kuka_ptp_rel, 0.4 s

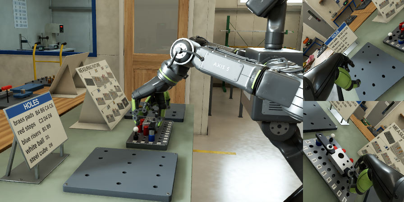R joints 105 36 -108 121 59 -62 76, 453 -59 69, 0 0 -100, 94 35 0, 20, tips 17 22 107, 17 70 108, 7 44 65, -10 42 58, -22 41 53. L joints 83 89 -66 117 85 -70 20, 423 385 156, 0 0 -100, -99 17 0, 28, tips 15 -17 124, 15 -77 125, 6 -43 75, -10 -40 66, -22 -39 60. Torso joints 409. Base. Camera 296 1172 399, 14 -96 -22, -99 -15 2

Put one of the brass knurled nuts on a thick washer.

R: PTP_REL {A1 5.43, A2 3.28, A3 1.32, A4 0.72, A5 7.36, A6 -0.44, A7 -4.92}
R: GRIP(22.0)
R: SET_thumb({thumb_x 0.0, thumb_y 0.8, thumb_z -1.1})
R: SET_middle({middle_x 0.0, middle_y 0.0, middle_z 5.2})
R: SET_ring({ring_x 0.1, ring_y -2.5, ring_z 3.8})
R: SET_little({little_x 0.8, little_y -2.0, little_z 2.6})
L: PTP_REL {A1 0.08, A2 -0.08, A3 0.07, A4 -0.07, A5 0.05, A6 -0.16, A7 -0.01}
